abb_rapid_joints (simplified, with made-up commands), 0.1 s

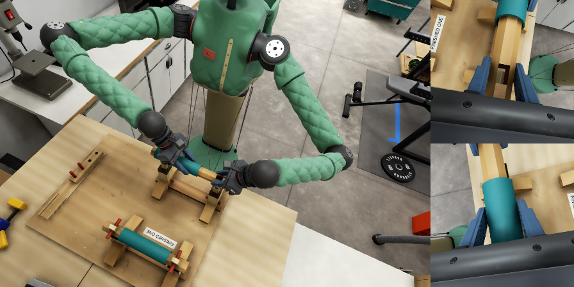R joints 101 29 -98 107 -71 46 -18, 718 140 255, 0 63 -77, 100 0 0, 45. L joints 53 55 -37 111 -75 87 -40, 716 253 252, 0 -65 -76, -100 0 0, 34. Torso joints 863. Base. Camera 1084 326 1018, -54 -15 -83, -41 91 10
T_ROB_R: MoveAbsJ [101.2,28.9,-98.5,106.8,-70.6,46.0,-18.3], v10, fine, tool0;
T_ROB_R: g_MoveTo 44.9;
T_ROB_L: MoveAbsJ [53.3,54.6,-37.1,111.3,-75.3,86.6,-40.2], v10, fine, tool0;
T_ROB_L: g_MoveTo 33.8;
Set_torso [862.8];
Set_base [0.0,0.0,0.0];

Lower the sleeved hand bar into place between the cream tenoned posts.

T_ROB_R: MoveAbsJ [100.9,27.0,-98.7,105.9,-71.4,45.4,-17.1], v80, fine, tool0;
T_ROB_R: g_MoveTo 35.0;
T_ROB_L: MoveAbsJ [52.8,54.7,-37.1,111.2,-75.4,86.3,-40.8], v20, fine, tool0;
T_ROB_L: g_MoveTo 23.8;
